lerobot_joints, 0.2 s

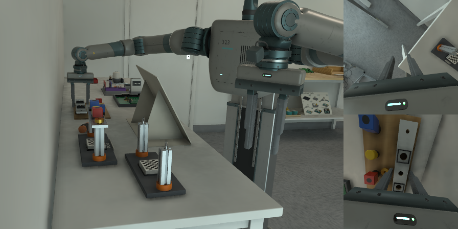R joints 106 112 -113 91 -96 82 -71, 257 -790 34, 0 0 -100, 79 -62 0, 58. L joints 92 40 -82 72 -91 99 38, 720 334 202, -1 0 -100, 9 -100 0, 44. Torso joints 695. Base. Camera 1401 563 427, -80 -55 -24, -57 82 5
{"right_j1.pos": 106.1, "right_j2.pos": 111.5, "right_j3.pos": -112.9, "right_j4.pos": 91.0, "right_j5.pos": -96.2, "right_j6.pos": 82.1, "right_j7.pos": -70.8, "right_grip.pos": 46, "left_j1.pos": 92.3, "left_j2.pos": 39.6, "left_j3.pos": -82.4, "left_j4.pos": 72.0, "left_j5.pos": -90.8, "left_j6.pos": 99.2, "left_j7.pos": 37.7, "left_grip.pos": 34, "t1.pos": 695.5, "forward.pos": 0.0, "left.pos": 0.0, "turn_left.pos": 0.0}

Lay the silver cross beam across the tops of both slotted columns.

{"right_j1.pos": 106.1, "right_j2.pos": 111.4, "right_j3.pos": -113.0, "right_j4.pos": 90.8, "right_j5.pos": -96.0, "right_j6.pos": 82.0, "right_j7.pos": -70.9, "right_grip.pos": 6, "left_j1.pos": 92.3, "left_j2.pos": 39.6, "left_j3.pos": -82.4, "left_j4.pos": 72.0, "left_j5.pos": -90.8, "left_j6.pos": 99.2, "left_j7.pos": 37.7, "left_grip.pos": 34, "t1.pos": 695.5, "forward.pos": 0.2, "left.pos": 0.1, "turn_left.pos": 0.0}
